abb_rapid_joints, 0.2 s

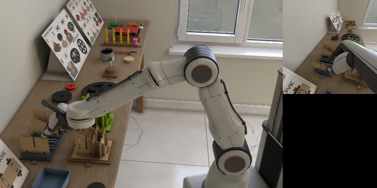R joints 17 16 106 -81 51 138, 665 -335 140, 58 -23 -78, -34 -94 2, 1, tips 21 50 177, 22 83 178, 9 61 105, -14 57 94, -30 55 84. Torso joints 394. Base. Camera 635 891 1023, -23 -82 -52, -96 26 1
MoveAbsJ [16.7,16.4,105.6,-80.7,51.5,138.3], vmax, fine, tool0;
g_MoveTo 1.1;
Set_thumb [21.5,49.8,176.8];
Set_index [22.4,82.8,178.2];
Set_middle [9.1,61.5,105.4];
Set_ring [-14.2,56.9,93.8];
Set_little [-30.0,55.2,84.3];
Set_torso [394.0];
Set_base [0.0,0.0,0.0];

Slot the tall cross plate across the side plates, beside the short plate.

MoveAbsJ [15.1,19.3,105.0,-86.5,54.4,150.0], vmax, fine, tool0;
g_MoveTo 0.9;
Set_thumb [21.5,49.5,176.8];
Set_index [22.9,83.2,178.3];
Set_middle [9.0,61.5,105.6];
Set_ring [-14.3,56.9,93.9];
Set_little [-29.5,55.2,84.2];
Set_base [0.2,-0.1,0.0];
